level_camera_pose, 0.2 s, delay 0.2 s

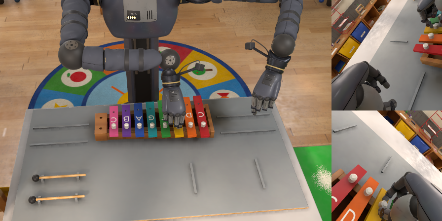R 51 1026 964, 0 100 0, 17 0 -99, 4, tips 15 32 124, 16 59 126, 6 44 71, -10 40 64, -22 39 57. L 315 964 980, 0 100 0, 49 0 87, 14, tips 15 -27 124, 15 -68 126, 6 -43 74, -10 -40 66, -22 -39 59. Camera 1104, 1 71 71, 100 -1 0
R513757491500600500517500401004t500500500i500500500m500500500r500500500l500500500 L579741495500600500549500587014t500500500i500500500m500500500r500500500l500500500

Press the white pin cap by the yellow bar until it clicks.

R513752491500600500517500401001t500501500i500499500r500501499 Ll500500499
